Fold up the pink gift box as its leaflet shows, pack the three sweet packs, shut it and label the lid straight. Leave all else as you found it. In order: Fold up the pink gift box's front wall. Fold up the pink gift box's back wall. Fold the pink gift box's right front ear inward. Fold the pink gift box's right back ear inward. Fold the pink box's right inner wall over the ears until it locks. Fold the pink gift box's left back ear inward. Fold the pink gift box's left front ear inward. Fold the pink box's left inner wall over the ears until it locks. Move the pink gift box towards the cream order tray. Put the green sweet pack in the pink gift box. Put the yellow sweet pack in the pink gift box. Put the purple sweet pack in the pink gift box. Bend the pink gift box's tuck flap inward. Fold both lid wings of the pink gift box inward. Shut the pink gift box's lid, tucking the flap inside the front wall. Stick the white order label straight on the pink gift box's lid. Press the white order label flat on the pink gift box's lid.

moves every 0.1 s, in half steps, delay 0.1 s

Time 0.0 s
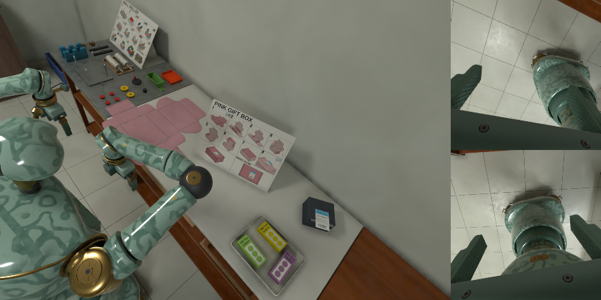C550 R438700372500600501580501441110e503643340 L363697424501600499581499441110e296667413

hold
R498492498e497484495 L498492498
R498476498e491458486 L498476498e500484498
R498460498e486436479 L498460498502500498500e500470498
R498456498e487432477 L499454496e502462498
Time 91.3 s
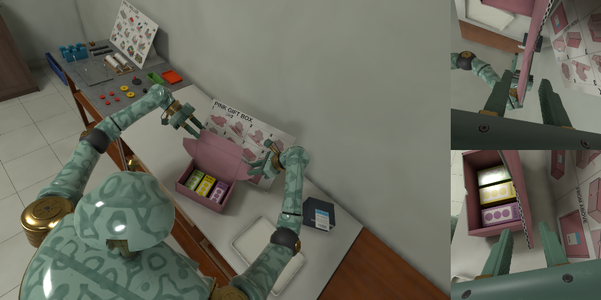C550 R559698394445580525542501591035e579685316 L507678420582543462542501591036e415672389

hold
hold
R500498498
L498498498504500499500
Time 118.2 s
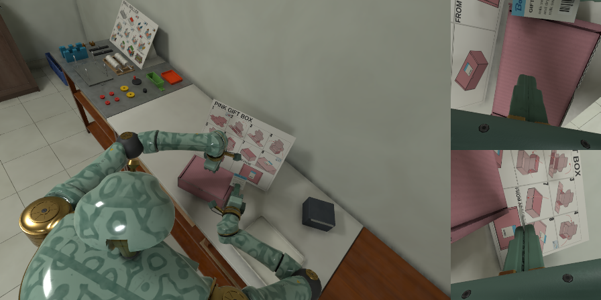C550 R544712385524514596505401513000e590696292 L525707399516597517461522411000e445666384

R399504523500510500500e413564571
R403504522500508500500e409558562
R412504520500508500500e411548550
R445502510e443526529
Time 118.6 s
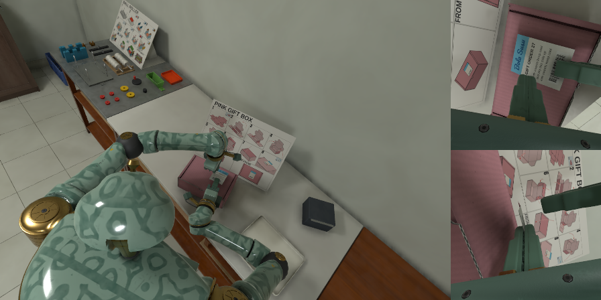C550 R524713390530514594506401513000e571708305 L525707399516597517461522411000e445665384

hold
hold
hold
hold
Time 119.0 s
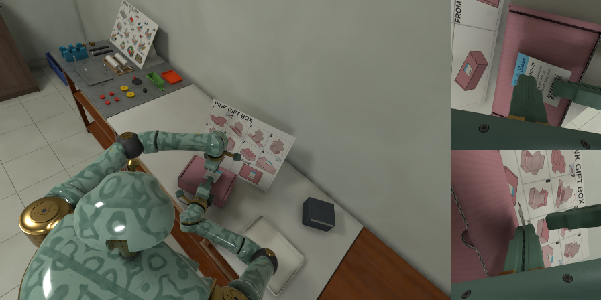C550 R521713391531514594506401513000e569709306 L525707399516597517461522411000e445665384

hold
hold
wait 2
R502510498 L504516509
R505520497 L510534521
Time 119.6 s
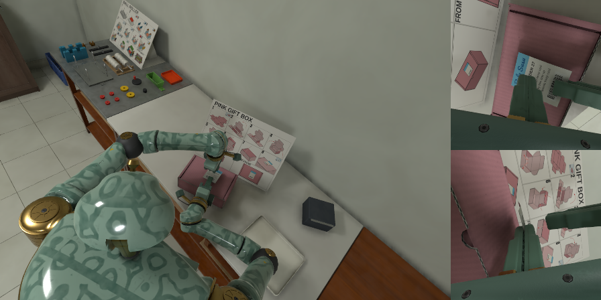C550 R521713391531514594506401513000e569709306 L525707399516597517461522411000e445666384

R507526497 L510546521
R504524499 L505546513
R502514498 L503546505
L500546500500502498500
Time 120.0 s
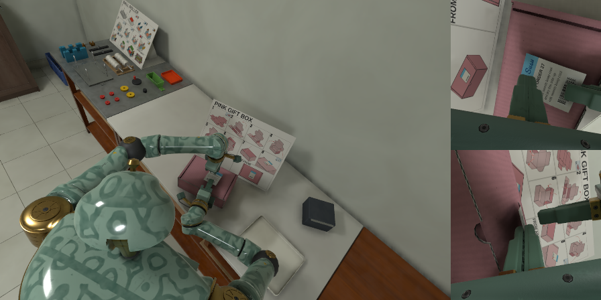C550 R522719390531514594506401513000e569710305 L526717403516597517461522410000e447672382

L500536498
L498522500
L500514498
L500514498
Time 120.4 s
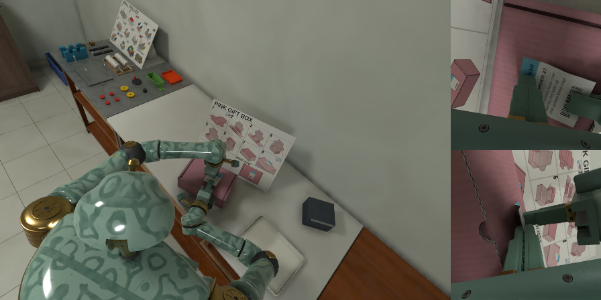C550 R523719390531514594506401513000e569710305 L526724403517597517461522411000e446675382

L500512500
hold
hold
R498494498
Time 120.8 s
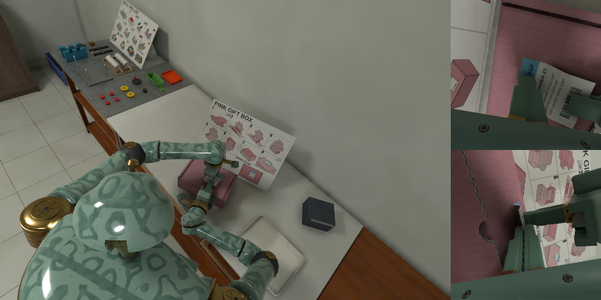C550 R523719390531515594506401513000e569710305 L526724403517597517461523411000e447675382

R498490498502500498514
R498486498
hold
R500496500
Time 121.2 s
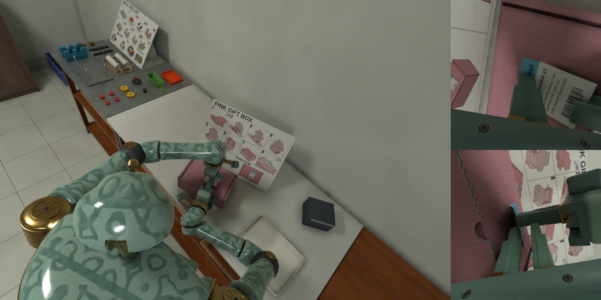C550 R522717390531513594505401512014e569710305 L526724403517597517461523411000e447676382

R498498498
R491496477
R487490458e497514485
R508478455e517502479
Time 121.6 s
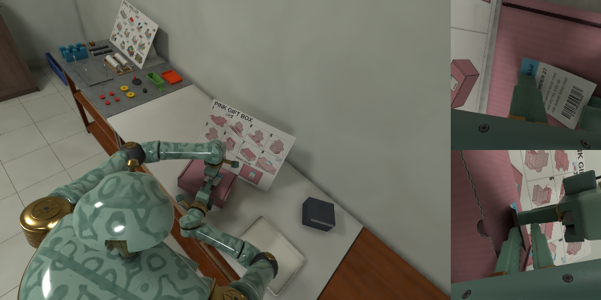C550 R521716385531513594505401512014e569711303 L526724403517597517461523411000e447676382

R539466463500500502506e540486474 L500508500
R564460471e559472466 L500496500
R577460474500500500512e569460458 L498486498
R588464474e575448447 L494484489
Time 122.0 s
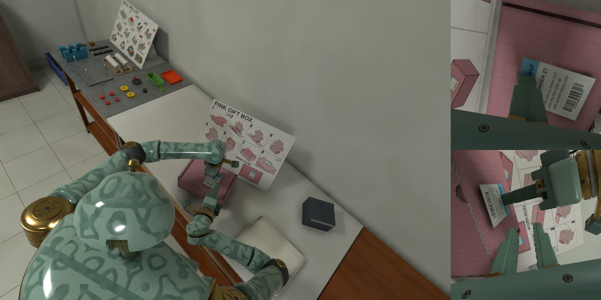C550 R532709378530514594506401513027e580706296 L526723403517597517461522411000e446675382

R598466472500502500512e578436435 L490492479
R602474473e573430426 L492510482
R604480473500500500511e565426418 L495522493
R599486476e553432417 L500510498
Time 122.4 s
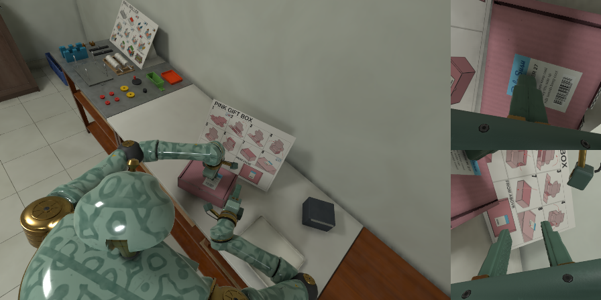C550 R550704373531514594506401513050e592696285 L525724400517597517461523411000e445675383

R593488479500500500509e537438422 L498490498
R584492481e527442430 L495486487
R574494481 L489490475
R546498487 L491508477
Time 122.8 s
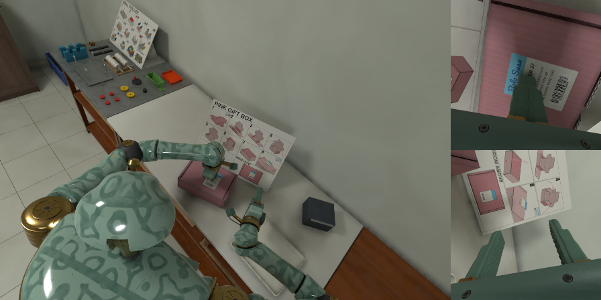C550 R571701369530514594506401513059e603680265 L524722397517597517461523411000e443675384

L495520493
L498510500
L496490499
L492486488
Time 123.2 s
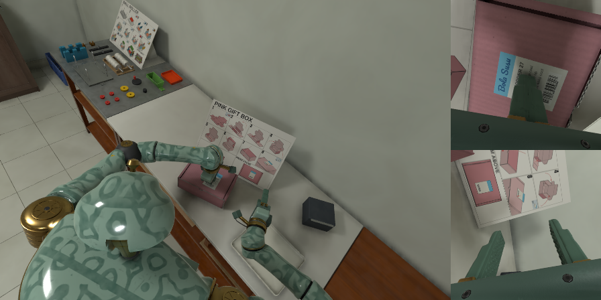C550 R573702368530514594506401513059e603678263 L523723396517597517461522411000e443676384

L487490475
L491508477
L498520491
L500508500
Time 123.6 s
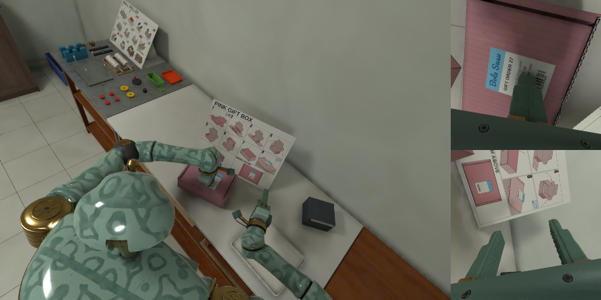C550 R573701368531514594506401513059e603679263 L522724393517597517461523411000e441675384

L498488498
L493486486
L487490473
L489508477
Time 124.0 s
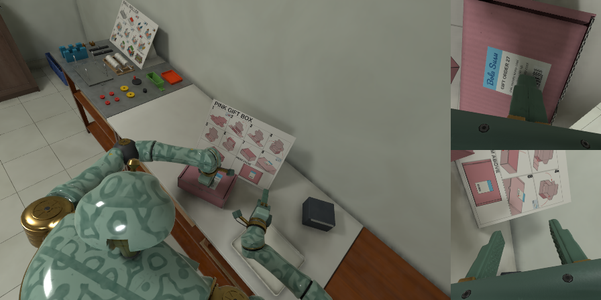C550 R573701368531514594506401513059e603679264 L521722390517597517461523411000e440675385

L496520491
L500508498
L500484500
L500458500
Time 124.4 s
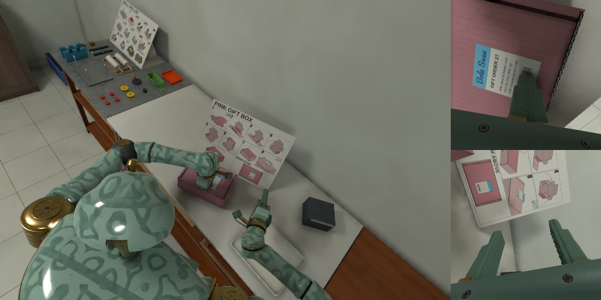C550 R573702368531514594506401513059e603679264 L520723389517597517461522411000e440675385

L498436502500500500517
L487432505
L473438513500500500534
L448444523
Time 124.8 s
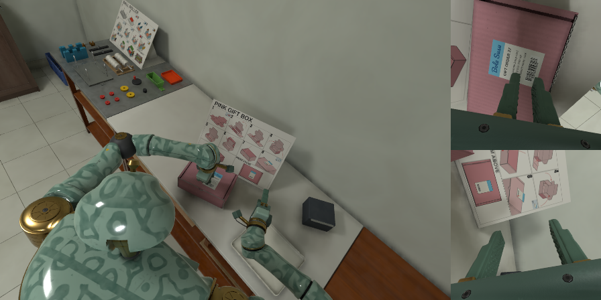C550 R573701368531514594506401513059e603679264 L518710390517597517461523411034e437667387

L425448535500500500514
L404458545e411482515
L391466552500498502512e397492511
L384480555
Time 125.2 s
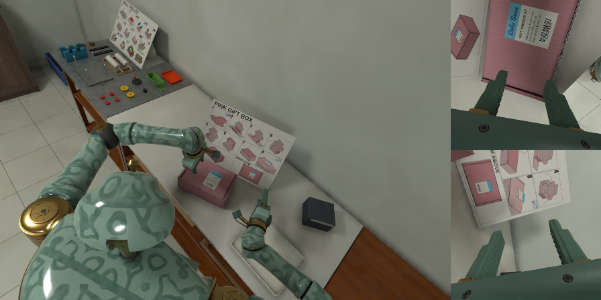C550 R573701368530514594506401513059e603678263 L499701399517597518461523411060e419663390

L391488552
L429496534
L473498511
hold
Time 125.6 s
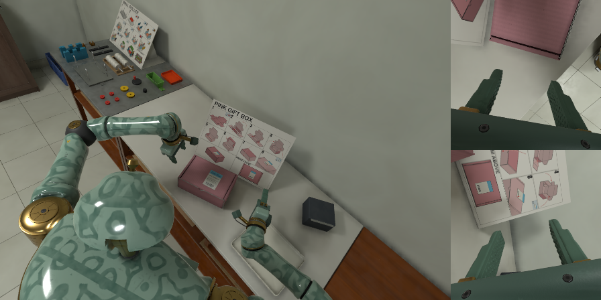C550 R573701368531514594506401513059e603679263 L484699406517597517461523411060e405663389

L500500500
hold
hold
hold
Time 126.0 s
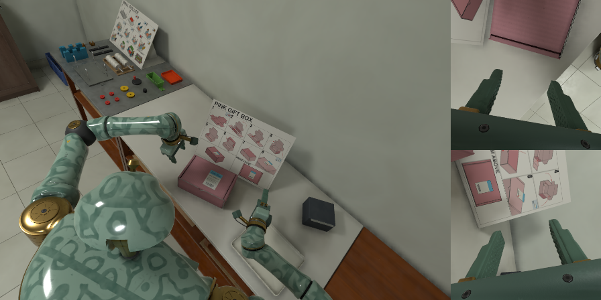C550 R573701368531514594506401513059e603679264 L484699406517597518461523411060e405663389

hold
hold
hold
hold
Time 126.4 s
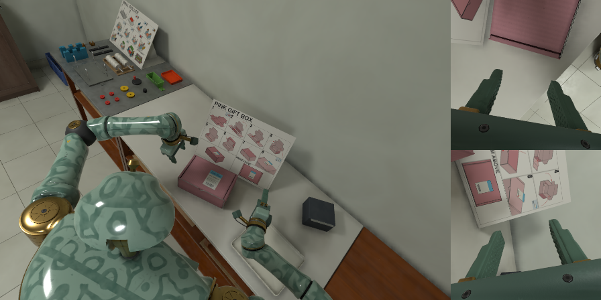C550 R573701368531514594506401513059e603679264 L484699406517597518461523411060e405663389

hold
hold
hold
hold
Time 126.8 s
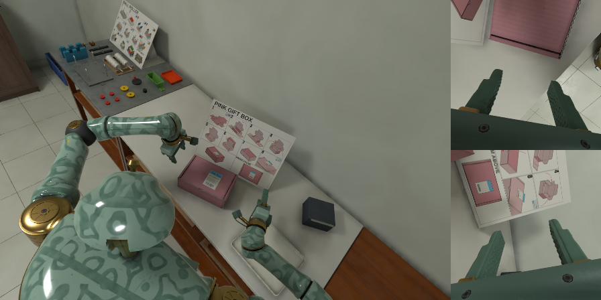C550 R573701368531514594506401513059e603679264 L484699406517597518461523411060e405663389

done
